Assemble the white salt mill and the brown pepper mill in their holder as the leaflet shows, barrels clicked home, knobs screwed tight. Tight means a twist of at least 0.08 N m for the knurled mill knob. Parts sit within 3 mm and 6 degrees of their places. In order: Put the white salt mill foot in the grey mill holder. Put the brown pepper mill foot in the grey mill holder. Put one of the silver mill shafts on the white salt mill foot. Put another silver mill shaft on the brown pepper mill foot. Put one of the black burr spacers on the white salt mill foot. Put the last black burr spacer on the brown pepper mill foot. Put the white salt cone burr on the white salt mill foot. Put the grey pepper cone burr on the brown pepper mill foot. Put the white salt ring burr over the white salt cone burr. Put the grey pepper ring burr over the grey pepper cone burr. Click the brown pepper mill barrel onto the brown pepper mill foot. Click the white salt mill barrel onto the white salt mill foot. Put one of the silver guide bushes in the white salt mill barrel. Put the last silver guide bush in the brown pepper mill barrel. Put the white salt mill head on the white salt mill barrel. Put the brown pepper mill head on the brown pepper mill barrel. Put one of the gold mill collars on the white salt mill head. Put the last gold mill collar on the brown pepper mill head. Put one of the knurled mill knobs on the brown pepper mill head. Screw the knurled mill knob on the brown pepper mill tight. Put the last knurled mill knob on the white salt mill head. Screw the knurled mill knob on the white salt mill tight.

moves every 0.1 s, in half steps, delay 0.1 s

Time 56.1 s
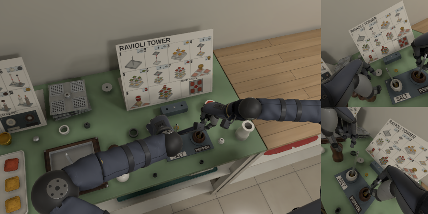C559 R556723365486598483432503573000t516535625i517551625m506545562r490543556l478542551e659664345 L518713351518598511540502408019t515477624i516429626m507456574r490460566l478461559e452646281

R500488500
R499492498
hold
hold
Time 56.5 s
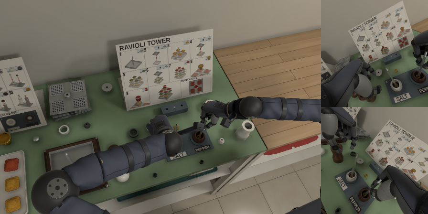C559 R556721365486598483432503573000t516535625i517551625m506545562r490543556l478542551e659663344 L518713351518598511540502408019t515477624i516429626m507456574r490460566l478461559e452646281

hold
R501504502
R501508502
R500510500
R500510500t500513496i501496498e498498501
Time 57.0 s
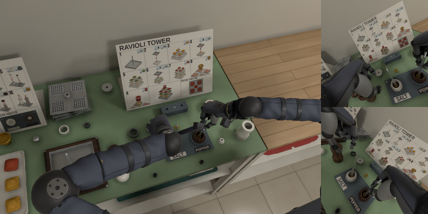C559 R556722365486598483432503573000t516535625i517551625m506545562r490543556l478542551e659664345 L518713351518598511540502408019t515477624i516429626m507456574r490460566l478461559e452646281

R500510500
R500512500
hold
hold
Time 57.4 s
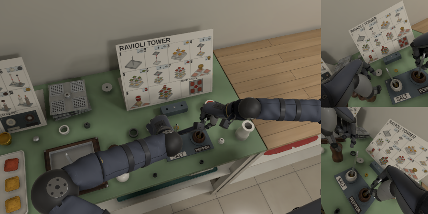C559 R555723365486598483432502573000t516535625i517551625m506545562r490543556l478542551e659664345 L518713351518598511540502408019t515477624i516429626m507456574r490460566l478461559e452645281

hold
R502500499
R502492499
R500488500
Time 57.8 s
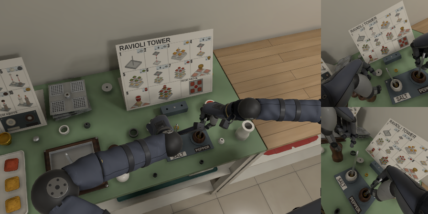C559 R556724365486598483432503573000t515535625i517551625m506545562r490543556l478542551e659664345 L518713351518598511540502408019t515477624i516429626m507456574r490460566l478461559e452645281

R497486500
hold
hold
hold
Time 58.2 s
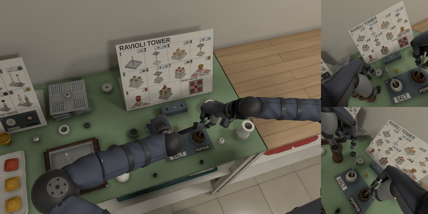C559 R555722365486598483432503573000t515535625i517551625m506545562r490543556l478542551e659663345 L518713351518598511540502408019t515477624i516429626m507456574r490460566l478461559e452645281

R504498499500500503500
R507498499498500504500
hold
R503500500498500501500
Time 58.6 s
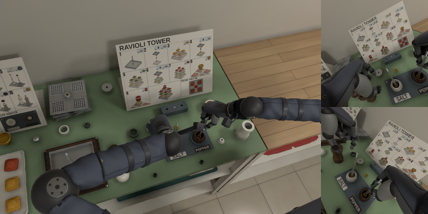C559 R556721365484597483432502573000t515535625i517551625m506545562r490543556l478542551e660663344 L518713351518598511540502408019t515477624i516429626m507456574r490460566l478461559e452645281

hold
hold
R498502501
R498506501
R497510500
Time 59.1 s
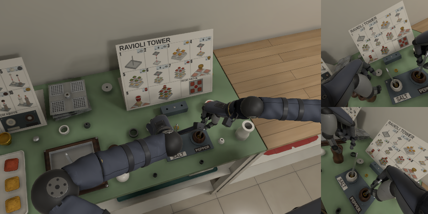C559 R556722365484597482432502573000t515535625i517551625m506545562r490543556l478542551e660663344 L518713351518598511540502408019t515477624i516429626m507456574r490460566l478461559e452645281

R499510498
R500512500
R500512500
R502510499
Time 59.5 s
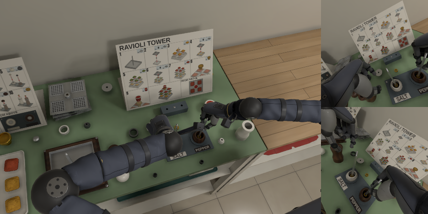C559 R556724365484597482432502573000t515535625i517551625m506545562r490543556l478542551e660664344 L518713351518598511540502408019t515477624i516429626m507456574r490460566l478461559e452645281

hold
Rt503512496
hold
R500506500
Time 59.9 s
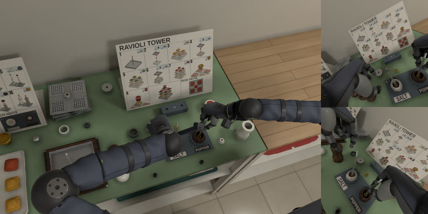C559 R556724365484597482432502573000t515535625i517551625m506545562r490543556l478542551e660665344 L518713351518598511540503408019t515477624i516429626m507456574r490460566l478461559e452645281

R502500499
R502494499
R500488500
R500486500
